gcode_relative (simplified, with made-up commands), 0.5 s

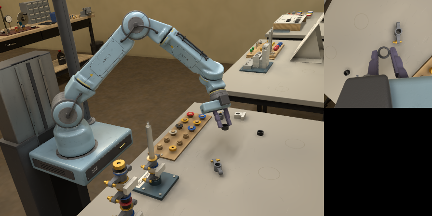R 614 222 135, 47 -44 -77, -69 -73 0, 25. Base. Camera 911 -698 666, -47 77 -43, 87 49 -9

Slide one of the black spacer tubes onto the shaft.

G91 G1 X-52.7 Y-83.0 Z52.3 A-0.3 B-0.2 C-18.6 S16.2
